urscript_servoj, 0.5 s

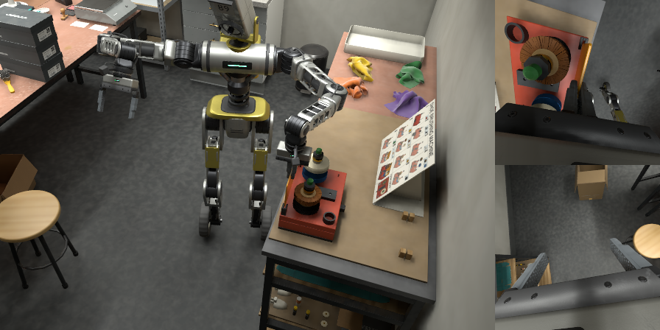R joints 144 80 -119 116 -98 86 47, 441 -398 351, 55 -15 -82, -26 -97 0, 110. L joints 91 32 -81 67 -94 99 20, 560 222 214, 0 0 -100, -24 -97 0, 4. Torso joints 469. Base. Camera 1642 97 1232, -74 -2 -67, -6 100 3
servoj([2.5207, 1.4014, -2.0690, 2.0177, -1.7025, 1.4973, 0.8289]) # right
rq_move(0) # right
servoj([1.5819, 0.5641, -1.4080, 1.1639, -1.6338, 1.7280, 0.3540]) # left
rq_move(247) # left
set_torso([0.469])
set_base([0.000, 0.000, 0.0000])

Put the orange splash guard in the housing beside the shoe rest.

servoj([2.5213, 1.4024, -2.0687, 2.0190, -1.7027, 1.4980, 0.8293]) # right
servoj([1.5744, 0.5607, -1.4063, 1.1473, -1.6381, 1.7080, 0.3275]) # left
rq_move(255) # left
set_base([0.000, 0.000, -0.0001])
